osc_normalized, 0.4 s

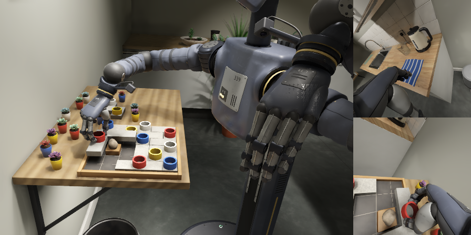R 523 -159 936, -5 0 -100, 86 50 -4, 35, tips 14 20 124, 23 69 125, 5 71 125, -10 43 56, -22 42 51. L 317 412 1190, 0 0 -100, -90 -44 0, 96, tips 15 12 123, 21 -106 124, 4 -106 125, -13 -107 122, -28 -104 102. Camera 591 691 1410, -35 -83 -43, -93 36 6

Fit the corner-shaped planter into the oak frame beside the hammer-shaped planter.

[0.000, 0.001, -0.023, 0.000, 0.000, 0.000, 0.58, 0.000, 0.000, 0.000, 0.000, 0.000, 0.000, 0.000, 0.000, 0.000, 0.000, 0.000, 0.000, 0.000, 0.000, 0.000, 0.000, 0.000, 0.000, 0.000, 0.000, 0.000, -1.00, 0.000, 0.000, 0.000, 0.000, 0.000, 0.000, 0.000, 0.000, 0.000, 0.000, 0.000, 0.000, 0.000, 0.000, 0.000]
